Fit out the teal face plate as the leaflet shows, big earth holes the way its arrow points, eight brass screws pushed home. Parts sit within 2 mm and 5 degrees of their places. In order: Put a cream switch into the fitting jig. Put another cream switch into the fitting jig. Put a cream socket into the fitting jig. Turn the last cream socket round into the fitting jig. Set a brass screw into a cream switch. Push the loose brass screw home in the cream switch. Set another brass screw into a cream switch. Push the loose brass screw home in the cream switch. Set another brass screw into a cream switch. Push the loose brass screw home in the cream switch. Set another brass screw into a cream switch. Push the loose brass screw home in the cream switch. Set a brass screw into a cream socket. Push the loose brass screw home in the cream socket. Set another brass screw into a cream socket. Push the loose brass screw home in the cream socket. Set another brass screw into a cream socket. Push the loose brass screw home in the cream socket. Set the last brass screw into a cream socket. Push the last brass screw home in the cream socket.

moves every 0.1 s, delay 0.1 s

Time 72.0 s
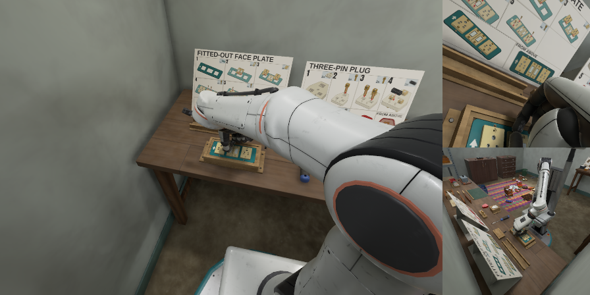C549 R513643374505600493557503582000t524555654i527574656m510562597r486558587l469557578e538532266

R501498499t500497500i500503500
R501495500t500497500i499503500
R501493499t500494500i499508500m500500502r500500502l500499502
R499493495502500502500t500496500m499500503r500500503
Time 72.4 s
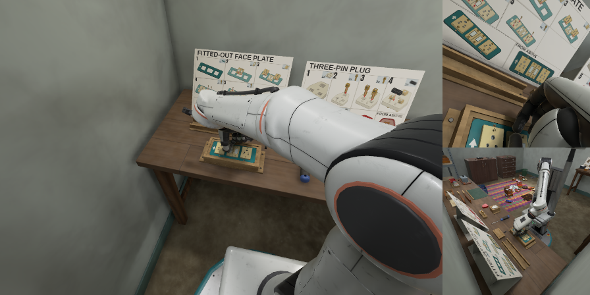C549 R514642374505600492557503582000t524552654i526577656m510562598r486558587l469557578e539532265

R497494492504500503500t500498500m499499504l500500502
R497495491505500504500i499502500m499500503r500500503l501500502
R497497493505500504500m500500503r500500503l501500502
R499498496503500502500m500500503r500500503l500500502
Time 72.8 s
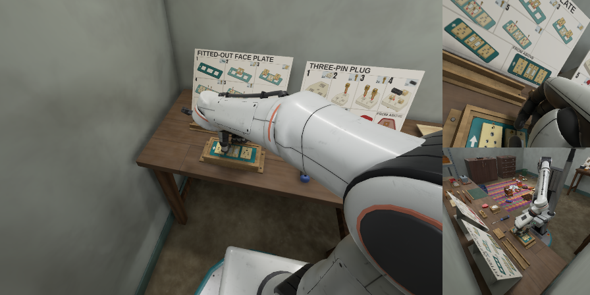C549 R512640372501600498557501582003t524549654i525584656m509562603r486558591l469556581e542531259

Rr500499502l500500502
hold
Rl501499502
hold
hold
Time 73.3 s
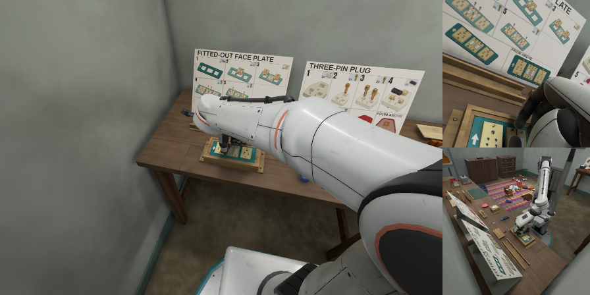C549 R512639371500600500557500582003t524549654i525585656m509561605r486557593l470555584e542531258

hold
hold
R501500500
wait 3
R501500499
R501501499
R501503499
R501504499
